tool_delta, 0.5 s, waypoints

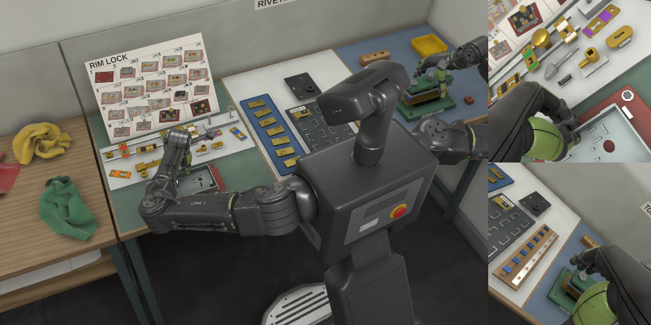R 558 1068 1217, -1 100 0, -46 0 89, 96, tips 15 -12 123, 21 106 124, 4 106 125, -13 107 122, -28 104 102. L -220 1315 1083, 10 97 -21, 34 -24 -91, 0, tips 15 -40 124, 22 -52 124, 6 -52 125, -10 -43 56, -22 -42 50. Base. Camera 2169, -2 76 65, 100 2 0

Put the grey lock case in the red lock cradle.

R500500500 L501498501499500500500t505454468i496520489m497525484r500500500l501501501
